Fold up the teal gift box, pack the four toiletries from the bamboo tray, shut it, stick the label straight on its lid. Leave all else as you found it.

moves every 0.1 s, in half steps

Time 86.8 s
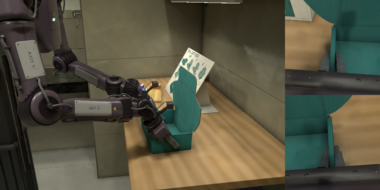C520 R529633470561578510517499401009e431564407 L521631527564576516516507402013e407565554

L496530503509496502506
L496530503
L496528503507500505506
L496528503
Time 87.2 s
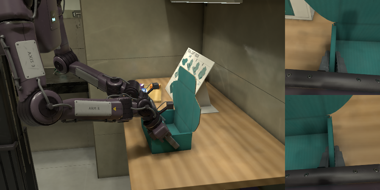C520 R529633470561578510517499401009e431564407 L521633527563576517516509402013e409566553

hold
hold
hold
L496524503506498501510
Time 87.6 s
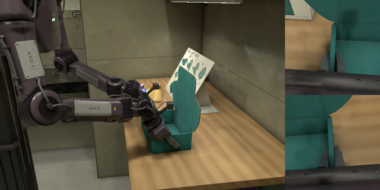C520 R529633470561578510517499401009e432564407 L521633527562576517516509402020e409566553

L497526505508498500505
L497524505510500500500
L497522505510500498500
L499522504511500496500
